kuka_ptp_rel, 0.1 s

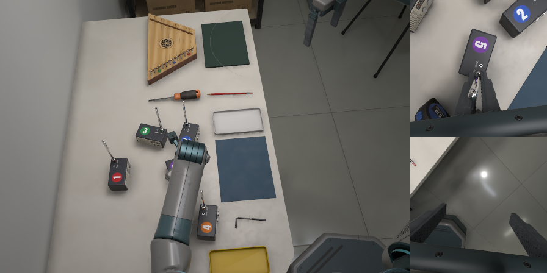R joints 98 38 -84 70 -88 103 -148, 720 -334 213, 0 0 -100, 0 -100 0, 128. L joints 92 54 -95 104 80 -78 -126, 652 335 71, 23 1 -97, 5 -100 1, 9. Torso joints 624. Camera 228 550 1126, 41 -30 -86, -64 -77 -4

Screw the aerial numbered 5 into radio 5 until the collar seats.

R: PTP_REL {A1 -0.10, A2 -0.01, A3 0.24, A4 0.01, A5 -0.14, A6 0.13, A7 0.02}
L: PTP_REL {A1 0.19, A2 0.28, A3 -0.26, A4 -0.45, A5 1.03, A6 0.57, A7 -4.74}
L: GRIP(0.0)
